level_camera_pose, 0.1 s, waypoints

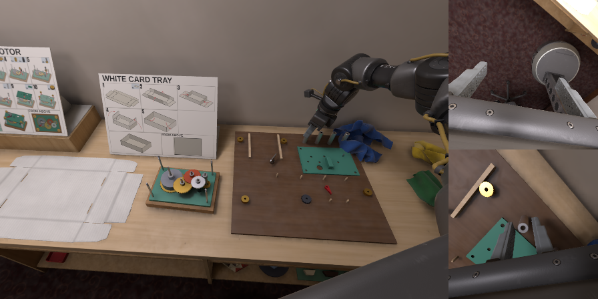R 330 583 611, -17 98 13, 58 0 81, 28. L -510 340 23, 0 100 0, 96 0 29, 110. Base. Head -17 48. Camera 651, 0 75 67, 100 0 0
R582646403483598513558500581028 L373585256500600500596500529110 B500500500 E500500

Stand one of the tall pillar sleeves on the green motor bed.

R582645403484598512558500581000 E496501
